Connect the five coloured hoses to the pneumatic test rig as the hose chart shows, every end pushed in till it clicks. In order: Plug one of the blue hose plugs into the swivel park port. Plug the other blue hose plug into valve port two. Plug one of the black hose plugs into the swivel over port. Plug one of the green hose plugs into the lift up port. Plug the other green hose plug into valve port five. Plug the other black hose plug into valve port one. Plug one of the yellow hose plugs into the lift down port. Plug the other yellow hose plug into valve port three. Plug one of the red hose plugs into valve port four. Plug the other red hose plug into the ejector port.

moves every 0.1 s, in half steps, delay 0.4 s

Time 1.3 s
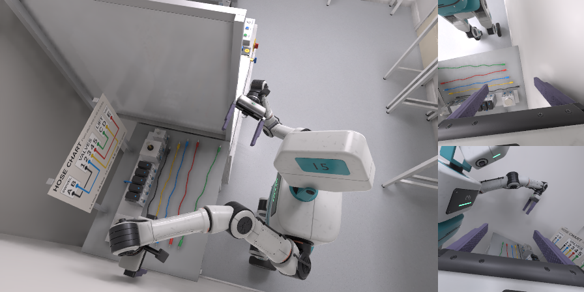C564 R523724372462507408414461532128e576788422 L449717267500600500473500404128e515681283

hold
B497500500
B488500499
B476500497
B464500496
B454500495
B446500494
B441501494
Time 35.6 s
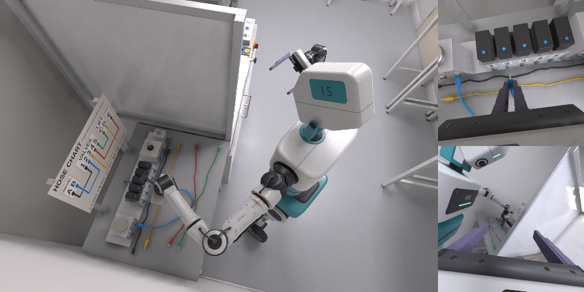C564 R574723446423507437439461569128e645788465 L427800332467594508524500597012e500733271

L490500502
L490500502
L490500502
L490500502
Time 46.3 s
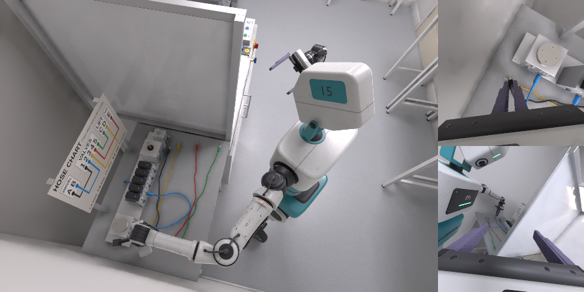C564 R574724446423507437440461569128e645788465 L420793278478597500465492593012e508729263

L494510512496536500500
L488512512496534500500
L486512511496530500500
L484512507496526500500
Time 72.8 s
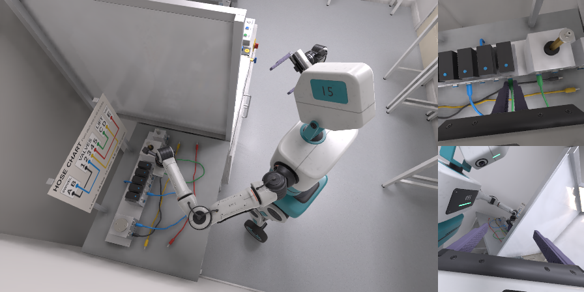C564 R575723446423507437440461569128e645788465 L427800363470595507523500597012e485742295

hold
hold
L502500498500500500516
hold
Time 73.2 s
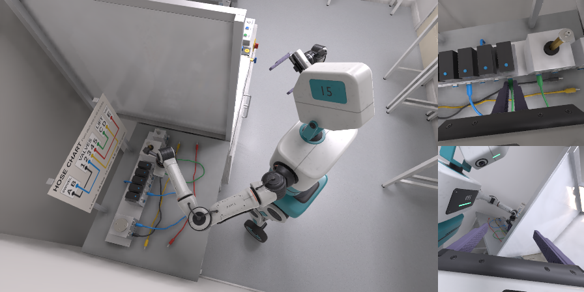C564 R574723446423507437440461569128e645788465 L427800363468594507523500597012e486742293

L500498498
hold
hold
L502502502
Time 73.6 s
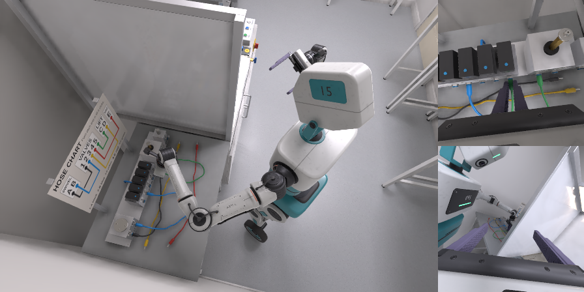C564 R574723446423507437439461569128e645788465 L427800363467594508523500597012e486742293

hold
hold
hold
L508490500
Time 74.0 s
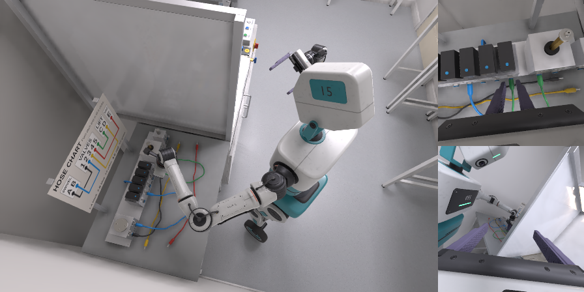C564 R574723446423507437439461569128e645788465 L427799363467594508523500597028e486742293

L516480499500502500500
L520476501498512498500
L522480505496524498500
L524482509494532500500
L526482513494534500500
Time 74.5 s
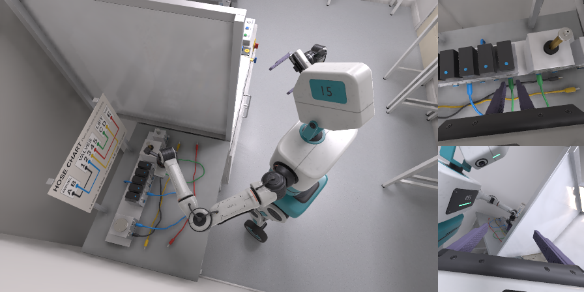C564 R574723446423507437439461569128e645788465 L427799363467594508523500597028e486741293

L529484517494534498500
L527486519494534498500
L525490521496534500500
L523492523496534500500
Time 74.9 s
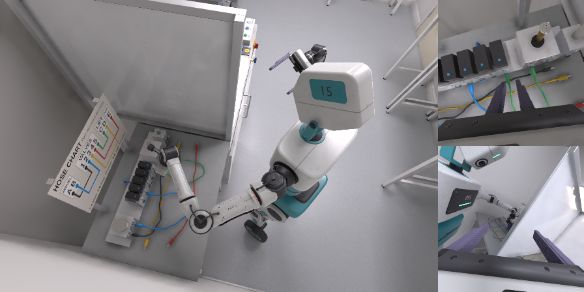C564 R574723446423507437439461569128e645788465 L432794364469594510538503592028e487740291

L521494525494536500500
L517496527494536500500
L513498528496534502500
L509500528496534502500
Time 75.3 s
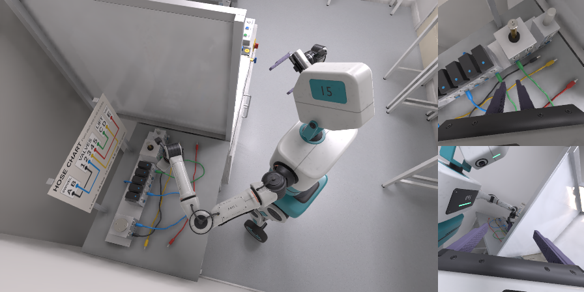C564 R574723446423507437439461569128e645788465 L438791368472595514561506579028e487739291

L505502530494534502500
L503502530494534502500
L499504530496534502500
L495506528496534504500
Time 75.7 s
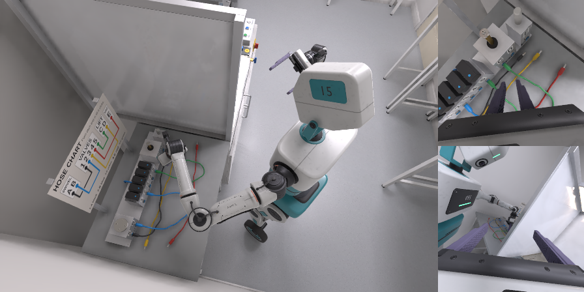C564 R574723446423507437439461569128e645788465 L442790374475595517580510559028e486740293

L491508528496534504500
L489510528498534504500
L487510526498534504500
L487512525496534506500
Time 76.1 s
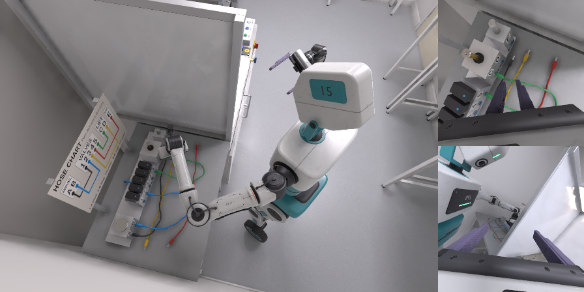C564 R574723446423507437440461569128e645788465 L443791381479596520592513536028e484741298

L487510521498532506500
L489510518498528504500
L491508514498518502500
L492508510500510502500
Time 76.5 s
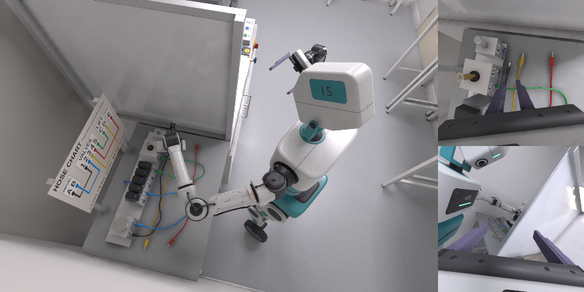C564 R574723446423507437440461569128e645788465 L441793387481596523598517510028e482742304

hold
hold
L500500500500500500500
hold
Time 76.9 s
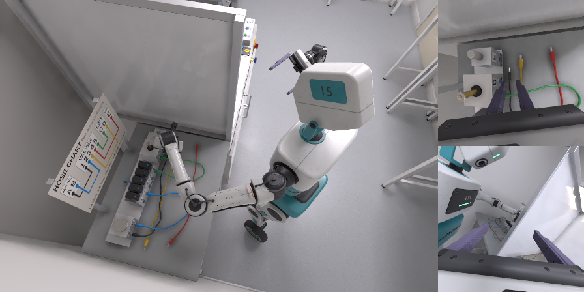C564 R574723446423507437440461569128e645788465 L438795391483596524597520489028e482743308

L500502502500500500489
L498506508500504502500
L499514516500508502500
L499520518500510502500
L497522516502510504500
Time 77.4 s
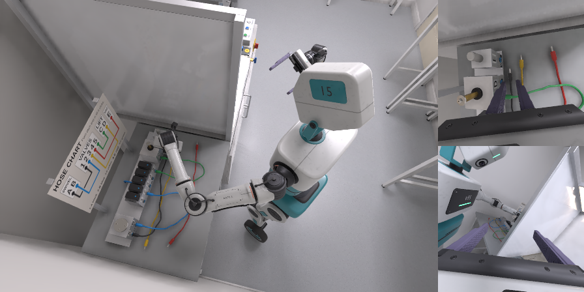C564 R574723446423507437440461569128e645788465 L438796392483595525597520487028e481743308

L494526512502508504500
L494528508500506502500
L494530504e500502504
L494528502
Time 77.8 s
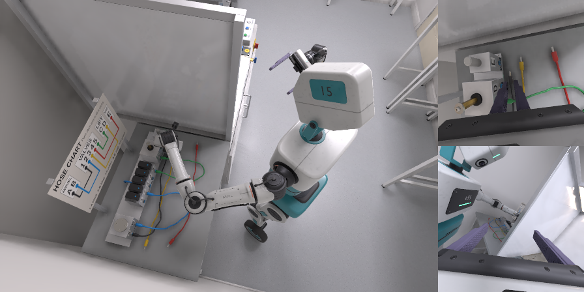C564 R574723446423507437440461569128e645788465 L438798394483595526596521482017e481744310

L494522502
L496520502
L496514502
L498510500
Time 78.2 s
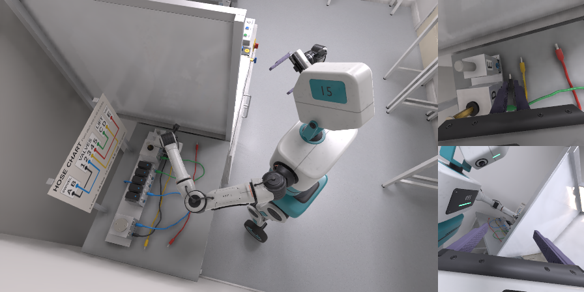C564 R574723446423507437439461569128e645788465 L436805396483595527595523478017e481746311

hold
L500502500
L500500500500500500483
hold
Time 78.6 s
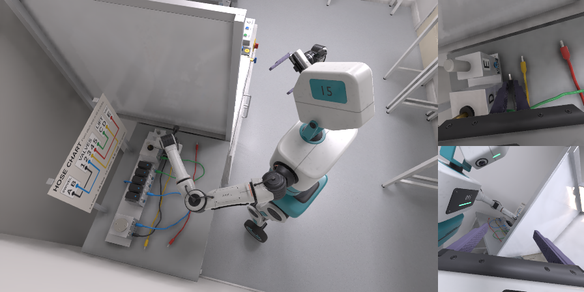C564 R574723446423507437440461569128e645788465 L435809397483595527595523478017e481747312

hold
hold
hold
hold
hold
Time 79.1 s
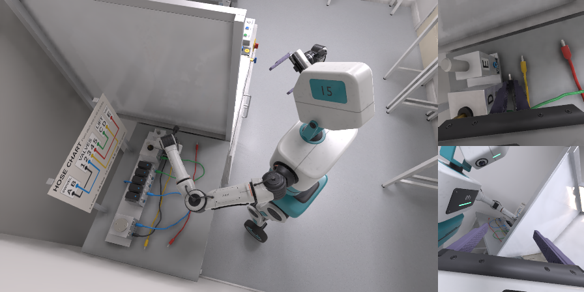C564 R574723446423507437439461569128e645788465 L435810397483595527595523478017e482747312

hold
L504488496
L508476492500496500500
L517470483500486498500
L529468475500476496500
L541466460500468494500
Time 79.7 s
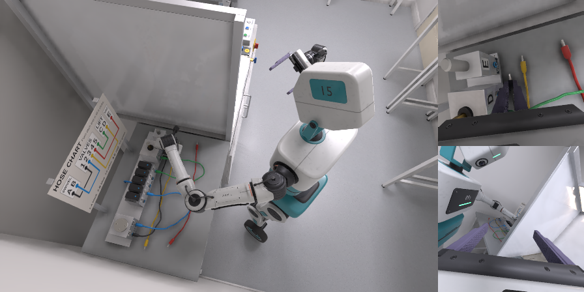C564 R574723446423507437439461569128e645788465 L435810397483595527595523478013e481747312

L550464450500466494500
L556466440500466494500
L556470432500464492500
L553474426500464492500
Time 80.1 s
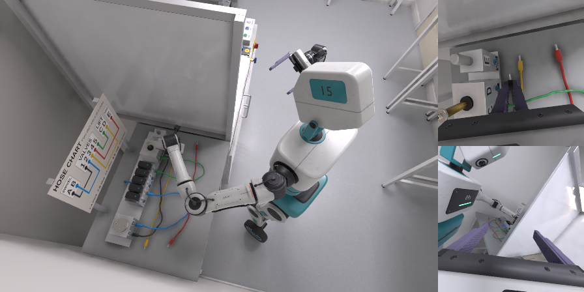C564 R574723446423507437439461569128e645788465 L439803393481595525597522488013e482745307

L551478422500466492500
L543480420500466492500
L533484419500464492500
L521488419502464494500
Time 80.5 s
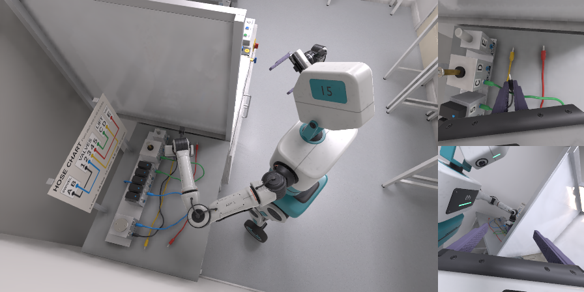C564 R574723446423507437439461569128e645788465 L451796380479595521597519515013e485741294

L511492420502464494500
L499496422502466494500
L487498424502466496500
L473502429502464496500
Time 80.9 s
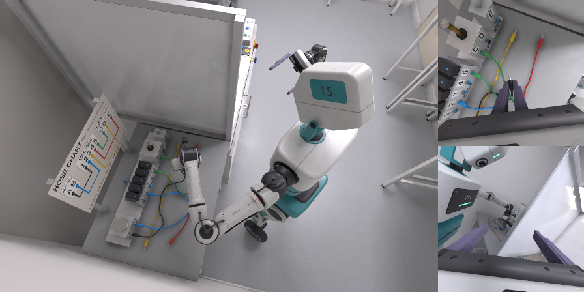C564 R574723446423507437439461569128e645788465 L460791363478596516590514540013e493736280

L462504433502464496500
L450508440502466496500
L442512444504466498500
L434514452504464498500
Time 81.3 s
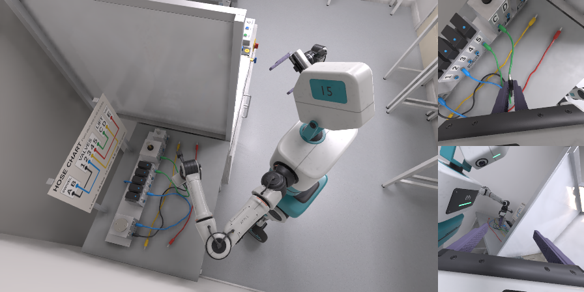C564 R574723446423507437439461569128e645788465 L460790345478597512577510563013e503730268

L428514459504464498500
L427516467504466500500
L429518475502466500500
L435518482502470500500
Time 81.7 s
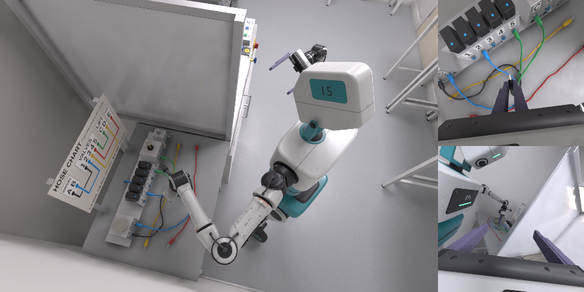C564 R574723446423507437440461569128e645788465 L449792332479597509557505582013e507728264

L444518490504478502500
L458516496502488502500
L470512499
L484506501
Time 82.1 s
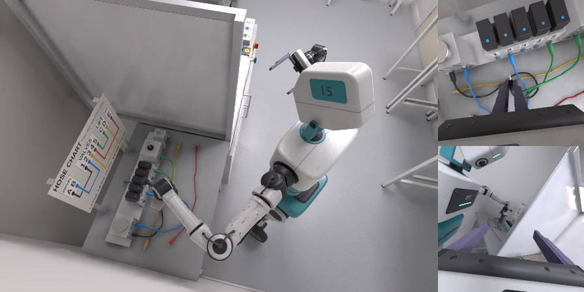C564 R574723446423507437440461569128e645788465 L433796324479598506533501594013e502731269

hold
hold
hold
hold
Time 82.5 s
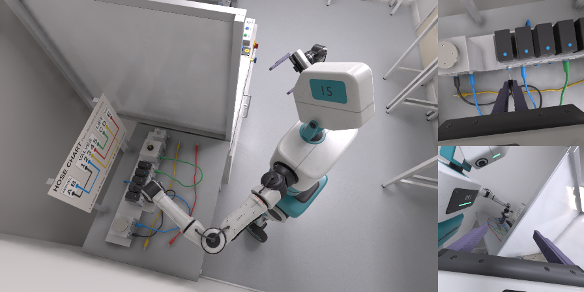C564 R574723446423507437440461569128e645788465 L424799323479598505522500597012e498734274

L498500502
L494500502
L490500502
L488500502
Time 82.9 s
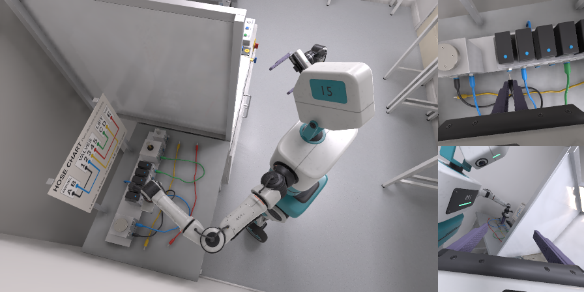C564 R574723446423507437439461569128e645788465 L423799323478597505522500597012e497734274

L488500502
L490500502
L490500502
L488500502
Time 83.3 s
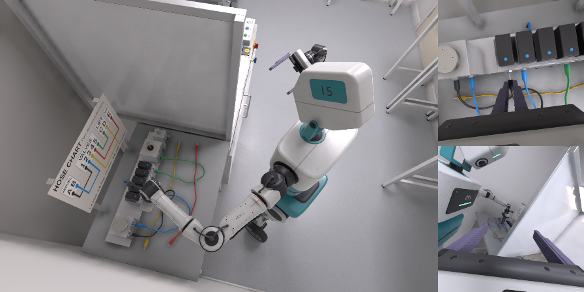C564 R574723446423507437440461569128e645788465 L421799323478597505522500597012e497735275

L486500503
L484500503
L486500503
L482500503
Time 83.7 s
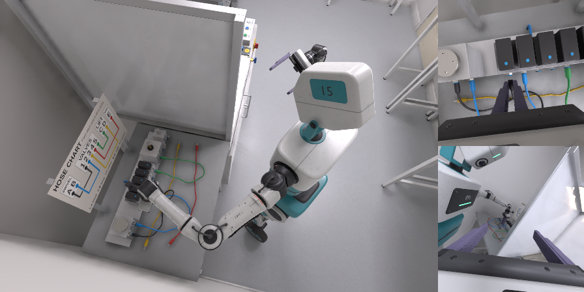C564 R574723446423507437440461569128e645788465 L420799324479598505523500597012e495736277

L480502505
L476502505
hold
L482500503
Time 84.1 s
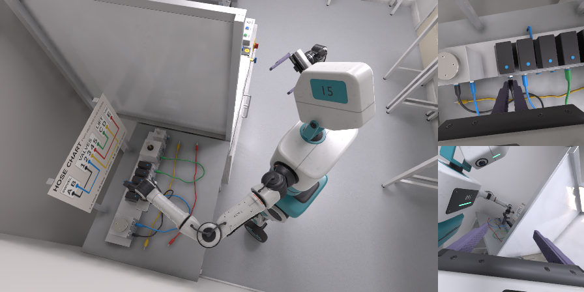C564 R575723446423507437440461569128e645788465 L418799324480598505523500597012e494737278

hold
hold
L490500502
L496500500
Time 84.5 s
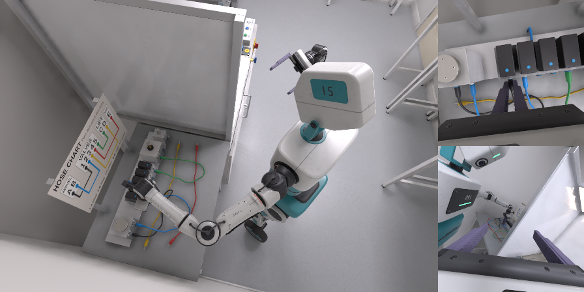C564 R575723446423507437440461569128e645788465 L417799324481598505523500597012e493737280

L500500500
L504500498
hold
hold
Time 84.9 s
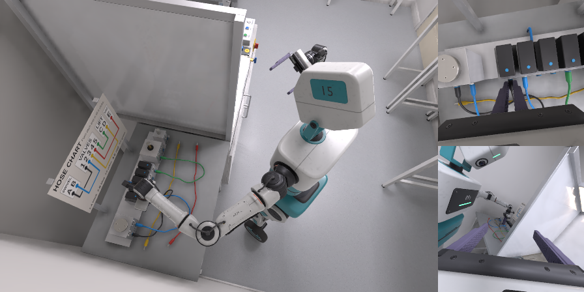C564 R574723446423507437440461569128e645788465 L417799324480598505523500597012e493737280

hold
L502500500500500500516
hold
hold
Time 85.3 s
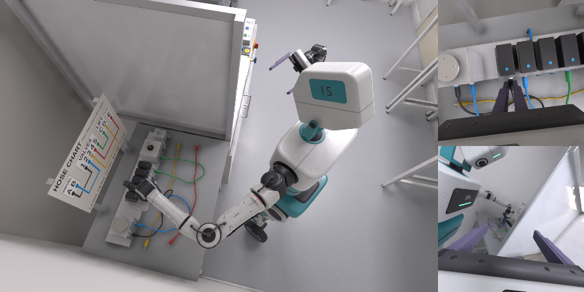C564 R574723446423507437440461569128e645788465 L417799324478597505523500597012e494736278

hold
L500500500
hold
hold
L500500500
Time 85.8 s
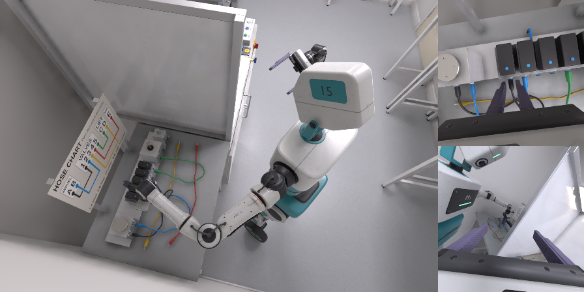C564 R574723446423507437439461569128e645788465 L417799324478597505523500597028e494736278

hold
L502498500
L508488502
L516478505500502500500
L523474513500512500500
L527476521498524502500
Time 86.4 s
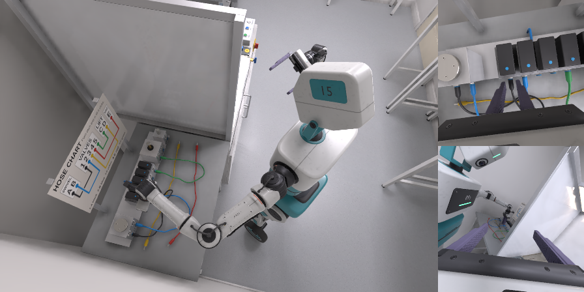C564 R574723446423507437439461569128e645788465 L417799324478597505523500597028e494736278

L531478533498532502500
L534478543500536502500
L536480551500536502500
L538484559500536502500
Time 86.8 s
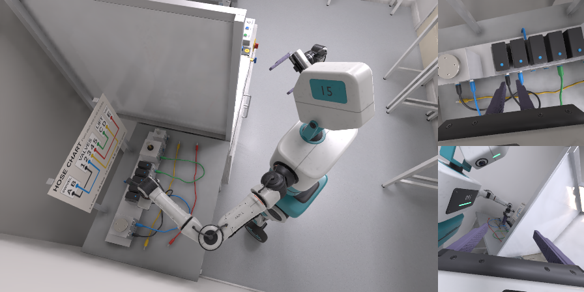C564 R574723446423507437439461569128e645788465 L421795326478597507529500596028e495735276

L539488569500536504500
L537490573500536504500
L535494577502536502500e483504521
L533496579502536502500e479504527
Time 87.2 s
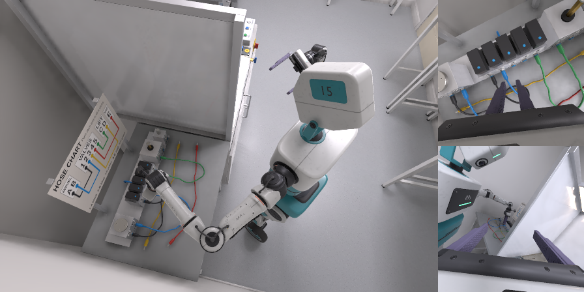C564 R574723446423507437439461569128e645788465 L429790336478597512554502584028e496734275

L529498581502536502500e477508533
L527502583502534502500e475514539
L525506583502534502500e475510541
L521506581502536504500e476508545
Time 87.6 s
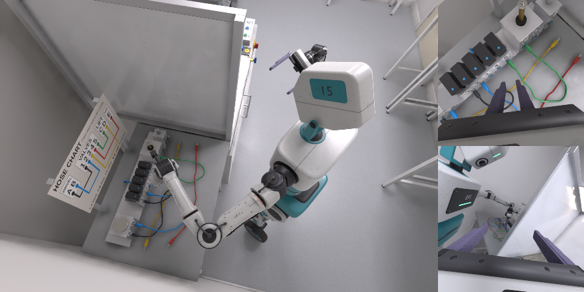C564 R574723446423507437439461569128e645787465 L437788353479596518575503566028e494735278

L517508577502536504500e478514547
L513512576502536502500
L511516572504536502500
L508518566504536502500
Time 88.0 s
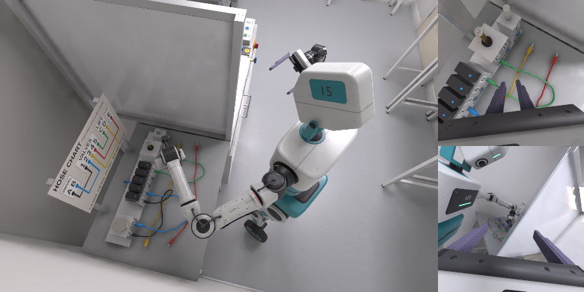C564 R574723446423507437439461569128e645788465 L444789371483596524590505544028e489737287

L506520558504534502500
L504522552504534504500
L504522542502532504500
L503522530502528502500
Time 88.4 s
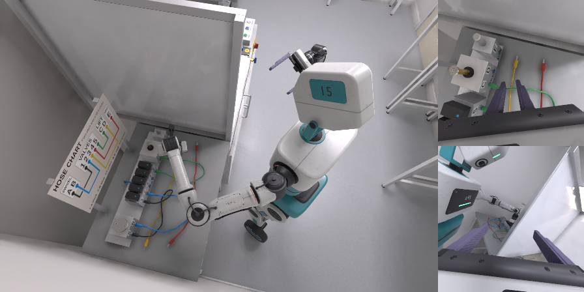C564 R574723446423507437440461569128e645788465 L447792387489595530598506517028e484741298

L501520520502520500500
L500516510502510500500
L502510506
hold
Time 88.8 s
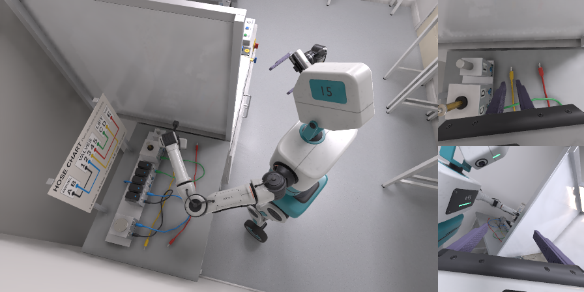C564 R574723446423507437440461569128e645788465 L448796398496594534599508492028e482744307

L500500500
hold
hold
L500504506
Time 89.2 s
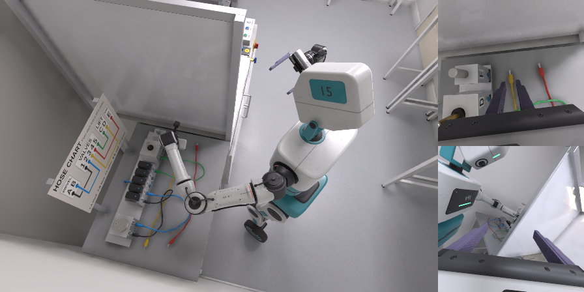C564 R574723446423507437439461569128e645788465 L448799400498594535599507485028e481745309

L501510514
L501520518500498500500
L501528518
L499534514
L498534506
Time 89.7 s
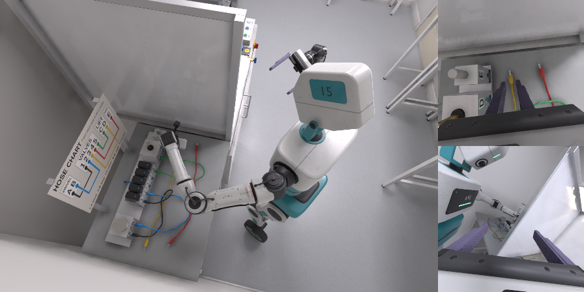C564 R574723446423507437439461569128e645788465 L448800401498594535599508485028e481745310

L500526502
L498516502
L498508500
hold
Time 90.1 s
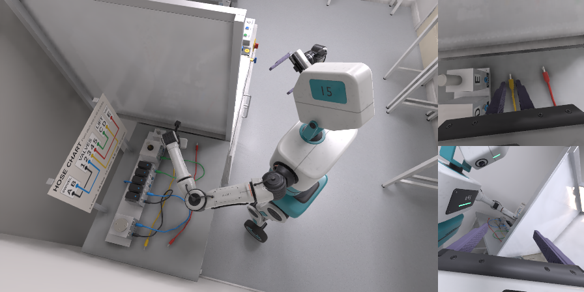C564 R574723446423507437440461569128e645788465 L448806404498594535599507486028e481748313

hold
L500500500500500500472
hold
hold
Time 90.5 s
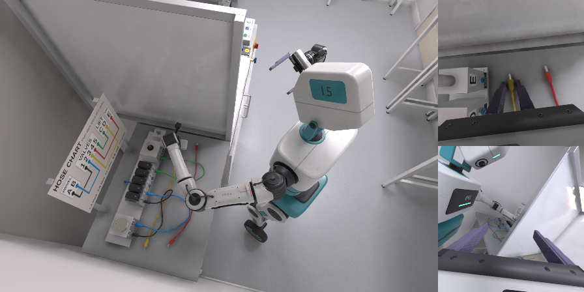C564 R574723446423507437440461569128e645788465 L448810405498594535599508486028e482749313

hold
hold
hold
L502488500500498500500
L504476500500494500500
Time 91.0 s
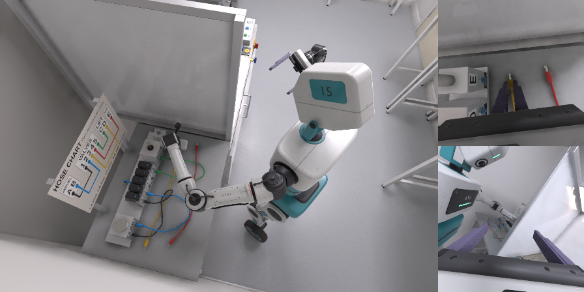C564 R574723446423507437439461569128e645788465 L448810405498594535599508486013e482749313

L502470498500484500500
L502468496500474500500
L502468494500468498500
L502470492500466498500
L504474490500464498500
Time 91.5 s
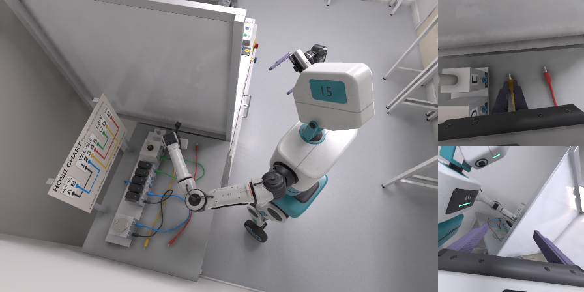C564 R574723446423507437439461569128e645788465 L448807404497594535599508488013e482748313

L504476488500464498500
L504480488500464498500
L504484488500466498500
L501488486500466498500
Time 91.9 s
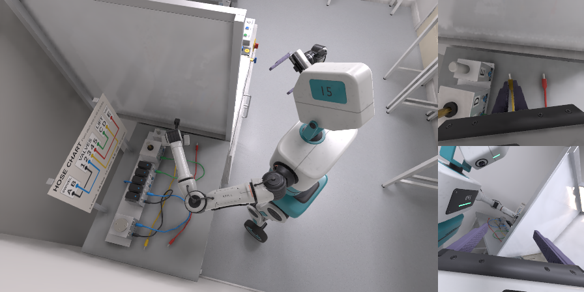C564 R574723446423507437439461569128e645788465 L448800403490594533599507511012e481746311

L501488486502464498500
L499492484502464498500
L499494486500464498500
L497496486500464498500e498492504
